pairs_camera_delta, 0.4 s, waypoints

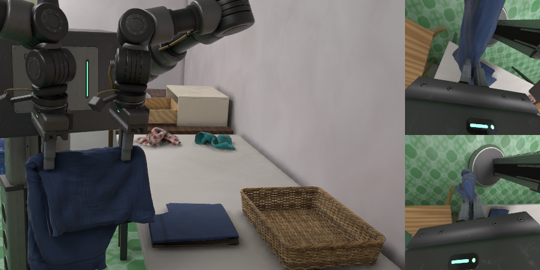R -327 57 985, -15 91 38, -51 -40 76, 7. L -180 42 1075, -15 91 38, -51 -40 76, 8. Base. Camera 666, 6 -97 -24

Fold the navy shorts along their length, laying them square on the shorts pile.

R: position x=+0 y=-1 z=+0 rotation rx=+0.0 ry=-0.1 rz=+0.0 grip=-2 | L: position x=+0 y=+0 z=+0 rotation rx=+0.1 ry=-0.3 rz=+0.0 grip=-3 | base forward=+0 left=+0 turn_left=+14.3
